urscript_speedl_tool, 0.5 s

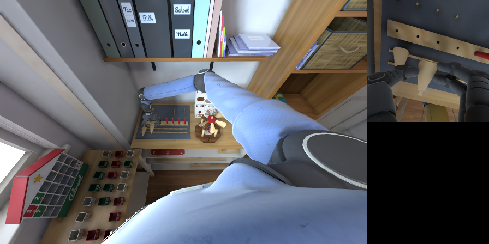R -278 912 634, -3 100 1, 98 3 19, 33, tips 0 -30 159, 15 28 160, -15 23 160. Base. Head -23 53. Camera 980, 0 80 60, 100 0 0

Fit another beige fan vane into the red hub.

speedl(in_tool([0.002, 0.200, -0.171, 0.26, 0.08, -0.06]), a=5)
rq_move(224)
set_thumb([0.000, 0.002, 0.000])
set_index([0.000, -0.002, 0.002])
set_middle([0.000, -0.003, -0.003])
set_base([0.000, 0.000, 0.000])
set_head([0.00, 0.00])
